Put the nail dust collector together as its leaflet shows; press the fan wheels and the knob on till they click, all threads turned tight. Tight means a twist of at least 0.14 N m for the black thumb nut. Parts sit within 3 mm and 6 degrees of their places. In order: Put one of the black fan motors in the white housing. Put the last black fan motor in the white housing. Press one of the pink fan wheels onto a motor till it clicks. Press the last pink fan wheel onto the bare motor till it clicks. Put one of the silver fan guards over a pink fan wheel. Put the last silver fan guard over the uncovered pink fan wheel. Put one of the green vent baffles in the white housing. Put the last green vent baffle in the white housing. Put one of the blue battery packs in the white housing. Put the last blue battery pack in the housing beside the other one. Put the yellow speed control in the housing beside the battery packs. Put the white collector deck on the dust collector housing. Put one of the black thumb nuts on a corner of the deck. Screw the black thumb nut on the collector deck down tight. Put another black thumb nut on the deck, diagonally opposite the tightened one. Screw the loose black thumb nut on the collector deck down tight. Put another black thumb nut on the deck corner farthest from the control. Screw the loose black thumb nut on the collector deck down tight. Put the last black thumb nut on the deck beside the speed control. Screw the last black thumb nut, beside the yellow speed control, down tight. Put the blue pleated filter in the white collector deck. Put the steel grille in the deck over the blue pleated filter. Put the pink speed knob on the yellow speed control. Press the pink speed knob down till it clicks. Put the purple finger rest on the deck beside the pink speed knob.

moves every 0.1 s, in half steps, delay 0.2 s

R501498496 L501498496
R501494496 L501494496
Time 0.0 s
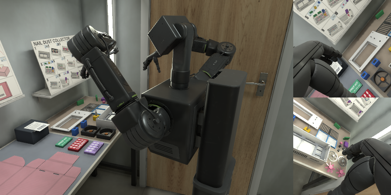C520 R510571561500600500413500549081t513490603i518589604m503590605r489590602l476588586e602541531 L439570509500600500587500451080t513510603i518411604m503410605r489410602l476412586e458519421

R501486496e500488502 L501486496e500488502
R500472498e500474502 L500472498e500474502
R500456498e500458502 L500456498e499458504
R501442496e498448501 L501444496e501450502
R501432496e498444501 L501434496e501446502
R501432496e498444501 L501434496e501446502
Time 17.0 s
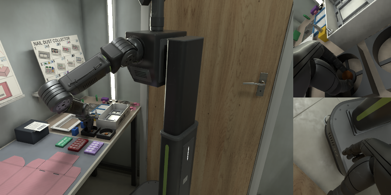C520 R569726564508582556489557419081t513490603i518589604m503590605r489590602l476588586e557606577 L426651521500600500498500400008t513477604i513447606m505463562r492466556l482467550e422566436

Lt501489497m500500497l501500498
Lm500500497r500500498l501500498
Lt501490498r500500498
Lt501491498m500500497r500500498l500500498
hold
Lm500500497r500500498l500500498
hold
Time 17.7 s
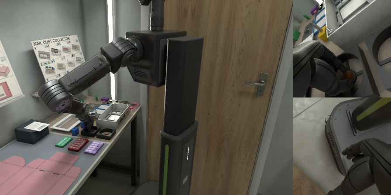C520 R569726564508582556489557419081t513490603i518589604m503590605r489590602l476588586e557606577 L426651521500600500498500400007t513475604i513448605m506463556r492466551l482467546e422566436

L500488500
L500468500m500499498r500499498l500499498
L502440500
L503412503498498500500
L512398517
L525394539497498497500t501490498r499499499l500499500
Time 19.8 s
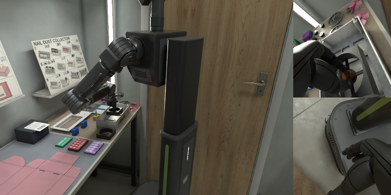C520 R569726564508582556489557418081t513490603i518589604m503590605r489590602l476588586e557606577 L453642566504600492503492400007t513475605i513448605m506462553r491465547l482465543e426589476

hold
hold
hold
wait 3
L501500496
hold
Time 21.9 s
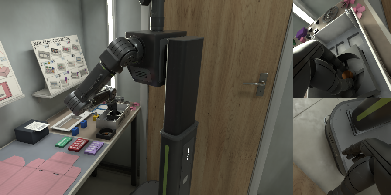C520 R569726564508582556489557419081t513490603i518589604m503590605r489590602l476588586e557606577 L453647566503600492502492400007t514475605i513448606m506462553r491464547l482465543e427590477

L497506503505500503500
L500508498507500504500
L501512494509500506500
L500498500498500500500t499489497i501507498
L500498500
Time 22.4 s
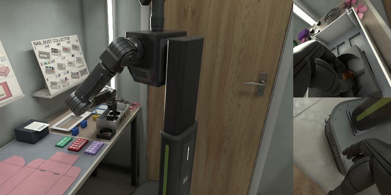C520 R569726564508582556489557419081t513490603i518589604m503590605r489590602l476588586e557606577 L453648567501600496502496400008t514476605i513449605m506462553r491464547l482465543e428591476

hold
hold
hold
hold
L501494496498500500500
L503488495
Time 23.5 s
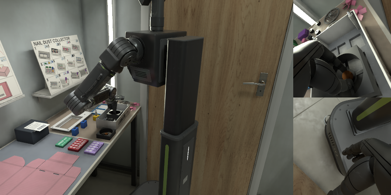C520 R569726564508582556489557419081t513490603i518589604m503590605r489590602l476588586e557606577 L453645566503600492502492400007t513475604i513448606m506462553r491464547l482465543e427590477

L500498498
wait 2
L500500498500500498500
L501506496501504494500
L501510496504506493500
L501512496
L500514498503502497500
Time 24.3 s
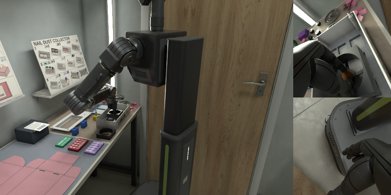C520 R569726564508582556489557418081t513490603i518589604m503590605r489590602l476588586e557606577 L453645566505600492501492400007t513475604i513448606m506462553r491464547l482465543e426589476

L500512500
L497508503
L496502507
L497502505503500503500
L500504500507500504500
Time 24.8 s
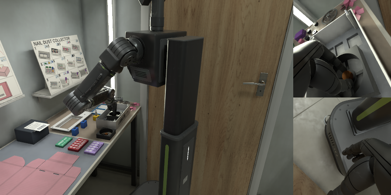C520 R569726564508582556489557418081t513490603i518589604m503590605r489590602l476588586e557606577 L453648566507600493499493400007t513475604i513448606m506462553r491464547l482465543e427589476

L503506497509500506500
L503508495509500504500
L503508495507500504500
L503506495507500504500
L503504497
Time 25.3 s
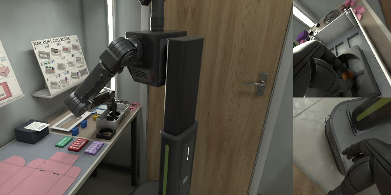C520 R569726564508582556489557419081t513490603i518589604m503590605r489590602l476588586e557606577 L453649567504600498499498400007t513475604i513448606m506462553r491464547l482465543e428591474

hold
L500500498
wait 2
Lt501493498i501507498
Lt500498500i500502500
Lt500501500i500499500
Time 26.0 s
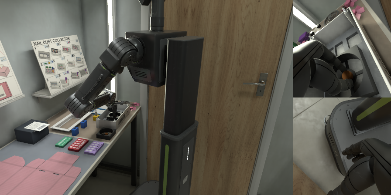C520 R569726564508582556489557419081t513490603i518589604m503590605r489590602l476588586e557606577 L453650566503600501499501400009t513476605i513446606m506462553r491464547l482465543e429591473

Lt500502500i500499500
Lt500502500i500498500
Lt500503500i500498500
Li500496500
Lt500501500
hold
Lm500501504r500501503l500500501
Lm500502506l501502503
Lm500502506r500501506l500502504
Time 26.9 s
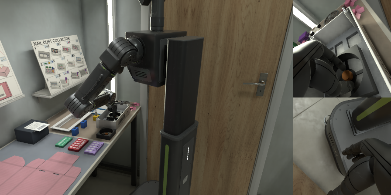C520 R569726564508582556489557419081t513490603i518589604m503590605r489590602l476588586e557606577 L453650566503600500499500400014t513478605i513442606m506462553r491464547l482465543e429591473

Li500501499m500500505r500501504l500501502
Lm500499504r500500503l500500501
Lr500500502l501500501
hold
Lt500501500i500499500r500500502l500500501
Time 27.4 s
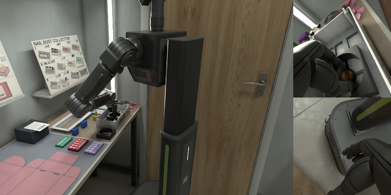C520 R569726564508582556489557419081t513490603i518589604m503590605r489590602l476588586e557606577 L453650566503600500499500400013t513478605i513443605m506463561r491466553l482467547e429591473

L500486498l500500501
L500464498l500500501
L499434487500504500500r500501501l500500501
L499410471500508500500l500500501
L497412439500514502500
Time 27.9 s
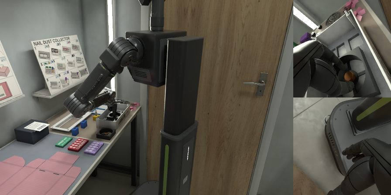C520 R569726564508582556489557418081t513490603i518589604m503590605r489590602l476588586e557606577 L453645566502600501499501400014t512479605i513442605m506463562r491466555l482467549e427590472

L494430408500516502500l501500501
L490458382500518502500e467436395
L490484368498518500500
L490504359498518500500
L490512357498518500500
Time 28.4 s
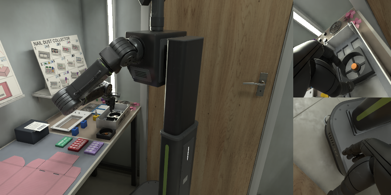C520 R569726564508582556489557419081t513490603i518589604m503590605r489590602l476588586e557606577 L451632548501600501488501401014t512479605i513442605m506463562r492467556l482467550e420579456

L489520361500518502500
L490526366498518501500
L491536386498514501500
L495544414498512500500
L497540448
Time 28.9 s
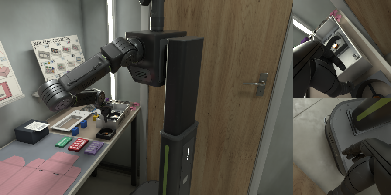C520 R569726564508582556489557419081t513490603i518589604m503590605r489590602l476588586e557606577 L449636520500600500476500403014t512479605i513442605m506463562r492467556l482467550e422563433

L498526475
hold
hold
hold
hold
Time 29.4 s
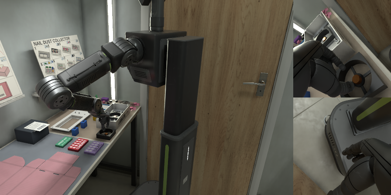C520 R569726564508582556489557419081t513490603i518589604m503590605r489590602l476588586e557606577 L449642514500600500473500404014t512479605i513442605m506463562r492467556l482467550e423561430

hold
hold
L501500502
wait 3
L502514500
L502528500
L502538500
L502538500
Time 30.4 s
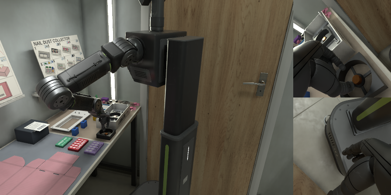C520 R569726564508582556489557419081t513490603i518589604m503590605r489590602l476588586e557606577 L449643514500600500473500404014t512479605i513442605m506463562r492467556l482467550e423562431

L502534500
L502528500
hold
hold
hold
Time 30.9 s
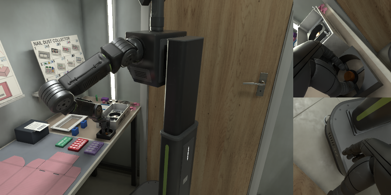C520 R569726564508582556489557419081t513490603i518589604m503590605r489590602l476588586e557606577 L449650514500600500473500404014t512479605i513442605m506463562r492467556l482467550e424566433

hold
Lt500497500i500502500
Lt500495500i500504500
Lt500495500
Lt500495500i500504500
Lt500495500i500504500
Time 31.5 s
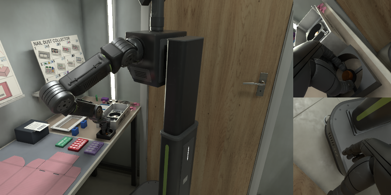C520 R569726564508582556489557419081t513490603i518589604m503590605r489590602l476588586e557606577 L449651514500600500473500404009t513476605i513445605m506463562r492467556l482467550e424566433

L500500500t500498500i500501500
Lt501494498i501505498m500500499r500500499l500500499
Lt501491497i501508497m500500497r500500497l500500498
hold
Lt501491498i501509498m500500497l501500498
Lm500500497r500500498l501500498
Lr500500498
Lm500500497r500500498l500500498
hold
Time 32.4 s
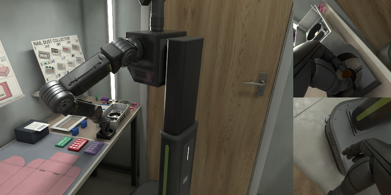C520 R569726564508582556489557419081t513490603i518589604m503590605r489590602l476588586e557606577 L449651514500600500473500404006t513473605i513446605m506463557r492467552l483467547e424566433

Lm500500498r500500498l500500498
L502490499m500500498r500500498
L502470500
L501444504
L501420513t500491497m500499499r500499499l500499499
L501406529498498500500
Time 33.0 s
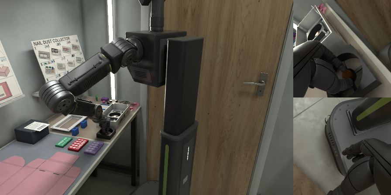C520 R569726564508582556489557419081t513490603i518589604m503590605r489590602l476588586e557606577 L449648514500600499473500404006t513473605i513446605m506463554r492467549l482467544e424564432

L502400550497498497500
L500408572495498497500e467502548
L501422593495498497500r500499499l500499499
L502448608495498497500
L502478616495498497500
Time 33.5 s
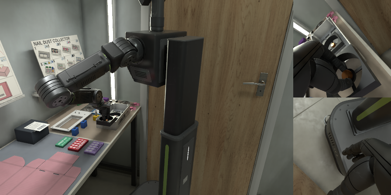C520 R569726564508582556489557419081t513490603i518589604m503590605r489590602l476588586e557606577 L449630523501600498474498403006t512473604i513446605m506462553r492466548l482466543e419562437

L501516603495498497500
L501554579r499499499
L501576546496498499500
L503584521498498500500
L502574507
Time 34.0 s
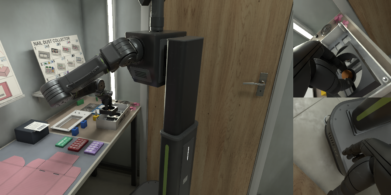C520 R569726564508582556489557418081t513490603i518589604m503590605r489590602l476588586e557606578 L448630544504600493475495403006t512473604i513446605m506462553r492465547l482465542e416573456

L502560500
L502542499
hold
hold
L500502498
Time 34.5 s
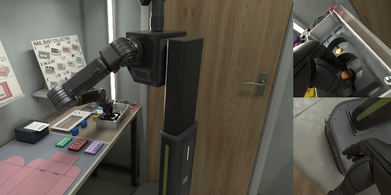C520 R569726564508582556489557419081t513490603i518589604m503590605r489590602l476588586e557606577 L449644546505600492476494403006t512473604i513446605m506462553r491464547l482465542e419578458

hold
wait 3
L500498498
L501498496
hold
hold
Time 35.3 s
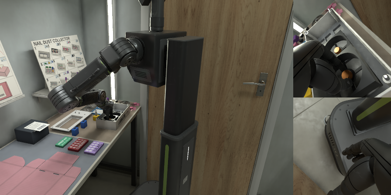C520 R569726564508582556489557419081t513490603i518589604m503590605r489590602l476588586e557606577 L449644545504600493476494403006t512473604i513446605m506462553r491464547l482465542e419578458

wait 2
L502504499502498500500
L502508499502496499500t502492498r500499500
L502512499504494499500
L502512499
L502514499502496499500
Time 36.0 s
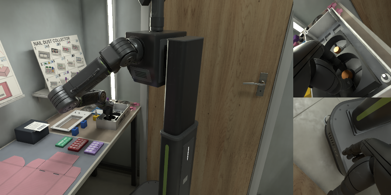C520 R569726564508582556489557419081t513490603i518589604m503590605r489590602l476588586e557606577 L449645545505600494477495403006t512473604i513446605m506462553r491464547l482465542e419579457

L500512502
L497506505
L496502507
L497504505503500503500
L500506500507500506500
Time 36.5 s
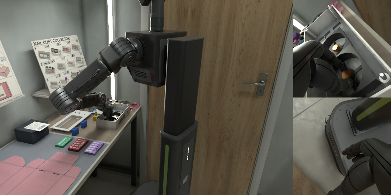C520 R569726564508582556489557419081t513490603i518589604m503590605r489590602l476588586e557606577 L448648546506600495479496402007t513473604i513446605m506462553r491464547l482465542e420580458

L503508497509500506500
L503508495509500506500
L503508495507500504500
L503506495505500503500
hold
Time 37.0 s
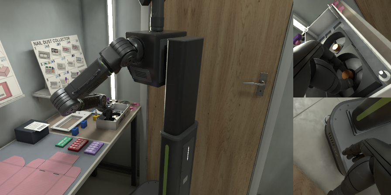C520 R569726564508582556489557419081t513490603i518589604m503590605r489590602l476588586e557606577 L448649546502600499479500402007t513474605i513447605m506462553r491464547l482465542e422581456

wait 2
Lt501492498
Lt500496499i500504499
Lt500501500i500499500
hold
Lt500502500i500499500
Lt500503500i500498500
Li500498500
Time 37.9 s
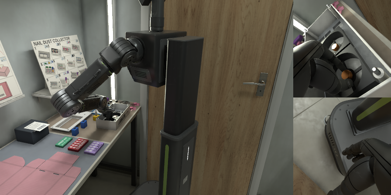C520 R569726564508582556489557419081t513490603i518589604m503590605r489590602l476588586e557606577 L448650545501600501479502402009t512475605i513445605m506462553r491464547l482465542e422581455

Li500498500
hold
L500484500
L500462500i500501500
L500432500t500502500m500501503r500500501l500501501
L502410500m500500505r500502505l500502504
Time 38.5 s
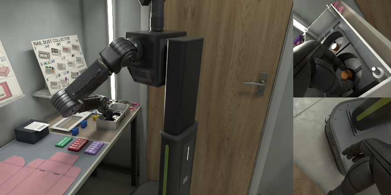C520 R569726564508582556489557419081t513490603i518589604m503590605r489590602l476588586e557606577 L448649545501600501479501402012t512477605i513442605m506462553r491464547l482465542e422581455

L502404499t501501500r500501503e475462492
L502412499m499500503r500502505l501501505e477464494
L502438499m499500503r500500503e482472498
Ll501500503
Lm500500502r500500502
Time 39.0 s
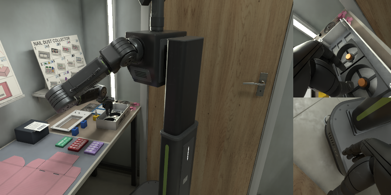C520 R569726564508582556489557419081t513490603i518589604m503590605r489590602l476588586e557606577 L448632545501600501479502402013t513479605i513443605m505462558r491466552l482467547e418574453

L502496499m500500502
Ll500500501
Lr500501501
Li500499500m500500501
Lt500505501i500493501m500500506
Lt500515502i500482502m499494524
Lt500525500i505474500m498473539
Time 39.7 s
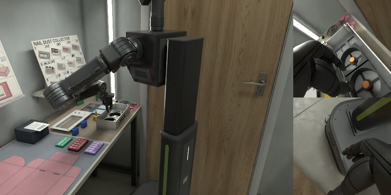C520 R569726564508582556489557419081t513490603i518589604m503590605r489590602l476588586e557606577 L448629545501600501479502402015t513479605i513441606m505463563r491466555l482467550e417573453

Lt500526498i505477498m498454537
Lt500519497i506485497m501455520
Li504493498m502471504
Lm502487499
hold
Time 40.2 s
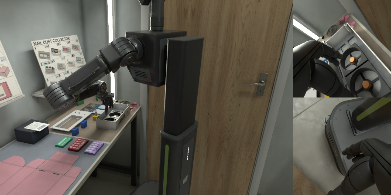C520 R569726564508582556489557419081t513490603i518589604m503590605r489590602l476588586e557606577 L448629545501600501479502402080t513509604i519412605m504415606r491467555l482467550e417573453

L503500505t500497501i500504501m500505500
L511500521t500491501i500509501m500512500
L522500543500498500500t500489501i500512501m500512500
L534500568500496500500t500488500i500512500m500512500
L544500589500494500500t500489500i500511500m500512500
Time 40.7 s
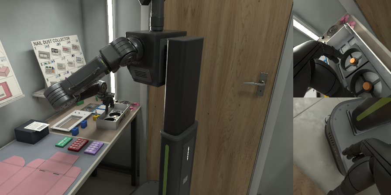C520 R569726564508582556489557419081t513490603i518589604m503590605r489590602l476588586e557606577 L450629548502600501479501402070t513503605i520420606m505421605r491467555l482467550e417575456

L552500604500494502500t500488500i500511500m500512500
L557500611501494502500t500486500i500511500m500512500
L558500614501494502500t500488500i500511500m500505500
L558500616501492502500t500497500i500505500m500505500
L558500616t500497500i500504500m500503500e547524623
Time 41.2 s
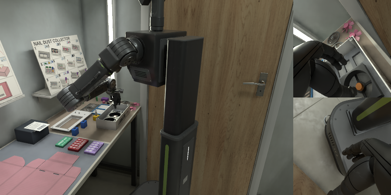C520 R569726564508582556489557418081t513490603i518589604m503590605r489590602l476588586e557606577 L460630569501600501483501401034t513484605i520437606m505438605r491467555l482467550e423586478

L560502616500492500500t500499500m500502500e552514620
L558506614t500494499i500505499m500503499r500500499l500500499
L557516609501492502500t500498500i500501500m500501500r500499500l501500500
L552534598501494502500i500499500l501500500
L544552581501494502500r500500501
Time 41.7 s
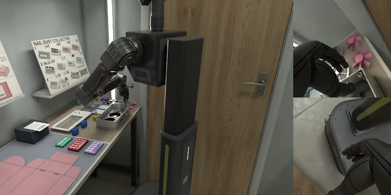C520 R569726564508582556489557418081t513490603i518589604m503590605r489590602l476588586e557606577 L471631593501600499488500401025t513480604i520443605m505441605r492466555l482467550e434589503

L528562552
L514558528
L506540510
hold
L500506498
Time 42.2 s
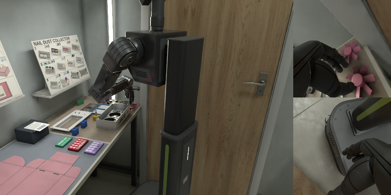C520 R569726564508582556489557418081t513490603i518589604m503590605r489590602l476588586e557606577 L477642605500600499491499400027t513481605i520441605m505441605r492466556l483467550e445591513

hold
hold
hold
L500510498
L501524496e497496503
L501534496e496494507
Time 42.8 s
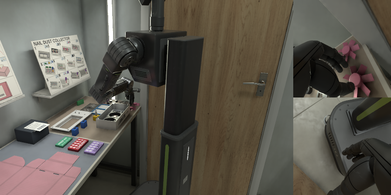C520 R569726564508582556489557418081t513490603i518589604m503590605r489590602l476588586e557606577 L477643605500600500491500400027t513481605i520441605m505441605r492466556l483467550e445591513

L499534498e496492509
L499530498
L500522498
L500512498
L501506496
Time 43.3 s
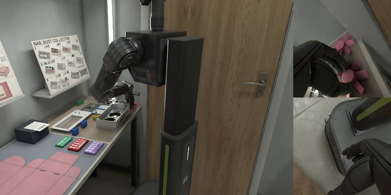C520 R569726564508582556489557418081t513490603i518589604m503590605r489590602l476588586e557606577 L477650605500600500491500400027t513481605i520441605m505441605r492466556l483467550e445590515

hold
hold
Lt500494500i500505500m500505500
hold
Li500506500m500505500
Lt500500499i500506500m500506500
